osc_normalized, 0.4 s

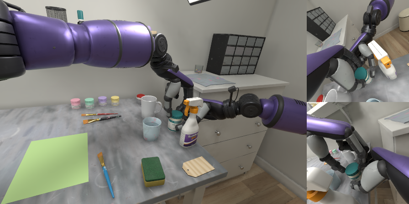R 806 -101 42, 9 82 -56, 99 -11 0, 34, tips 27 41 217, 27 125 219, 11 79 109, -18 74 98, -39 73 89. L 808 -94 104, 1 0 -100, -24 97 0, 58, tips 27 -38 218, 42 -122 219, 10 -122 219, -18 -75 98, -39 -73 89. Camera 235 287 435, 84 -37 -39, -38 -92 6

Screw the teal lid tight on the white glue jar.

[0.000, 0.000, 0.000, 0.000, 0.000, 0.000, 0.77, 0.000, 0.000, 0.000, 0.000, 0.000, 0.000, 0.000, 0.000, 0.000, 0.000, 0.000, 0.000, 0.000, 0.000, 0.000, -0.006, 0.003, -0.002, -0.008, 0.009, -0.684, 0.48, 0.000, 0.000, 0.000, 0.000, 0.000, 0.000, 0.000, 0.000, 0.000, 0.000, 0.000, 0.000, 0.000, 0.000, 0.000]
